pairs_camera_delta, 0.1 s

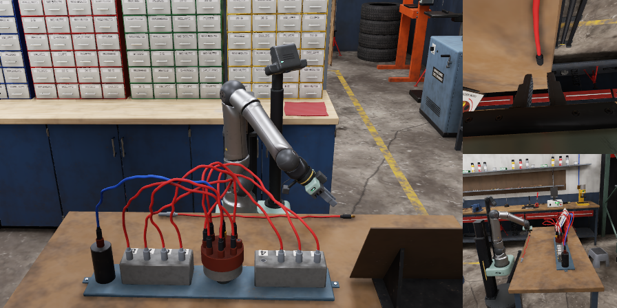R 352 163 1704, 73 64 25, 4 -40 92, 21. Base. Camera 917, -2 -91 -41

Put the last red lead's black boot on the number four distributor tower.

position x=+17 y=+12 z=+5 rotation rx=+0.3 ry=-0.6 rz=+0.2 | base forward=+0 left=+0 turn_left=+0.0
